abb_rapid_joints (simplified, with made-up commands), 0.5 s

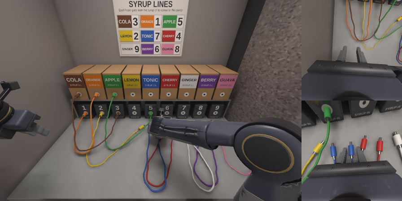R joints -33 29 -2 102 -65 42 78, 543 -47 16, 64 -7 -76, -10 -100 0, 30. L joints -29 -21 -23 87 -28 86 -4, 342 387 217, 43 0 -90, 0 -100 0, 30. Torso joints 337. Base. Head 0 31. Camera 61 1 514, 86 0 -52, 0 -100 0
T_ROB_R: MoveAbsJ [-33.3,29.1,-1.6,101.8,-64.7,42.0,78.1], v10, fine, tool0;
T_ROB_R: g_MoveTo 30.4;
T_ROB_L: MoveAbsJ [-28.8,-20.6,-23.5,87.2,-28.3,86.1,-4.2], v10, fine, tool0;
T_ROB_L: g_MoveTo 30.0;
Set_torso [337.2];
Set_base [0.0,0.0,0.0];
Set_head [0.0,31.0];

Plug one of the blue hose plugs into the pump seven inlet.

T_ROB_R: MoveAbsJ [-33.3,28.8,-1.4,101.5,-64.3,42.4,77.6], v10, fine, tool0;
T_ROB_R: g_MoveTo 0.4;
Set_head [0.0,31.2];
